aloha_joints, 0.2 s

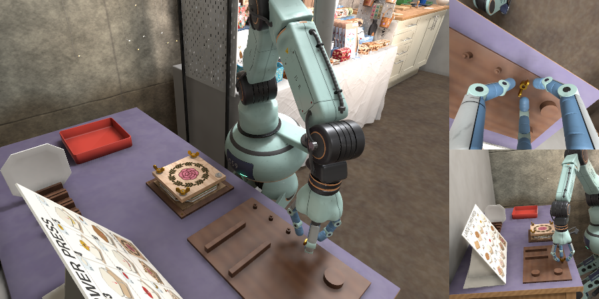R joints -60 28 95 -13 51 -23, 248 449 40, 0 0 -100, 0 100 0, 35, tips 0 -26 146, 22 13 146, -22 13 146. Torso joints 149. Base. Camera 690 650 560, -56 -62 -54, -75 66 1
[-1.045, 0.497, 1.664, -0.224, 0.894, -0.397, 0.24, 0.000, -0.026, 0.146, 0.022, 0.013, 0.146, -0.022, 0.013, 0.146, 0.149, 0.000, 0.000, 0.000]

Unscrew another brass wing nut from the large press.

[-1.040, 0.462, 1.667, -0.218, 0.924, -0.324, 0.19, 0.000, -0.021, 0.146, 0.018, 0.011, 0.146, -0.020, 0.011, 0.146, 0.149, 0.000, 0.000, 0.000]
